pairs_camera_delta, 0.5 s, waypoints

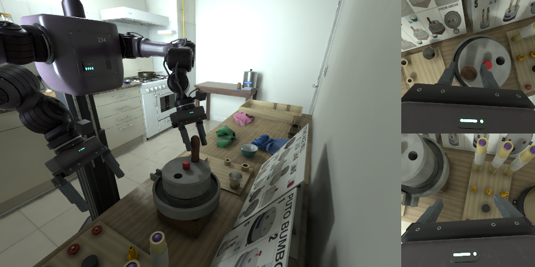R -240 135 453, 48 84 25, -26 40 -88, 110. L -13 37 609, 28 96 7, -78 26 -57, 52. Base. Camera 537, 1 -91 -42

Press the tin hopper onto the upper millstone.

R: position x=+0 y=-1 z=+0 | L: position x=-10 y=-12 z=+58 rotation rx=+0.1 ry=-2.3 rz=-0.6 grip=+28 | base forward=+0 left=+0 turn_left=+0.0
